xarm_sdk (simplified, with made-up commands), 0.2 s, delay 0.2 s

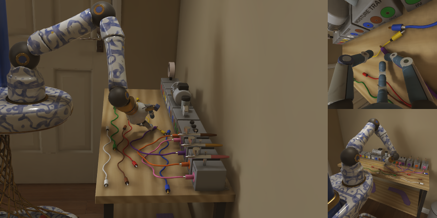R 542 -31 40, 50 58 -64, -44 -47 -77, 23, tips 0 -32 147, 12 7 147, -12 7 146. Base. Camera 405 -1501 660, 13 93 -35, 99 -11 6
arm.set_servo_cartesian([542.4, -30.5, 40.3, -130.0, 1.2, -41.3])
arm.set_gripper_position(140)
arm.move_thumb(0.0, -32.1, 146.6)
arm.move_index(11.7, 6.6, 146.8)
arm.move_middle(-11.6, 6.9, 146.3)
base.move(0.0, 0.0, 0.0)

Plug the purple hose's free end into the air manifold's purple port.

arm.set_servo_cartesian([552.7, -31.4, 16.2, -130.0, 1.1, -42.5])
arm.move_thumb(0.0, -32.5, 146.6)
arm.move_index(11.8, 6.3, 146.5)
arm.move_middle(-11.5, 6.9, 146.4)
